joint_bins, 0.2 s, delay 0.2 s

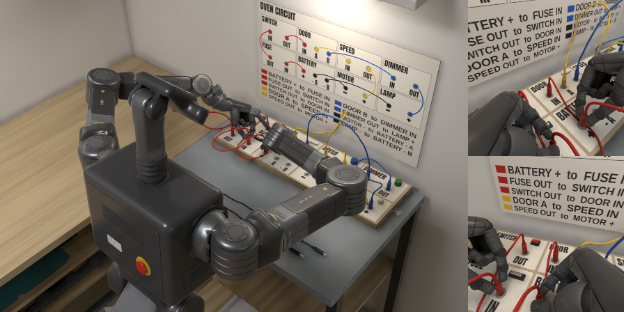R joints 90 14 -98 87 46 -45 105, 564 128 58, -1 57 -82, 100 1 -1, 2, tips 19 34 126, 16 57 126, 7 44 66, -10 41 59, -22 41 53. L joints 96 55 -105 84 128 -36 -2, 566 210 59, -20 -52 -83, -94 34 1, 2, tips 16 -34 125, 16 -57 126, 6 -44 71, -10 -41 63, -21 -40 56. Torso joints 223. Base. Camera -477 -747 1186, 54 53 -65, 67 -74 -5

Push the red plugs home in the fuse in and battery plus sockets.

128 124 124 125 125 131 133 18 126 127 127 127 130 129 128 129 131 128 128 130 128 128 130 128 129 130 124 130 123 124 14 128 128 128 128 128 128 128 128 129 128 128 128 128 128 128 128 128 128 128
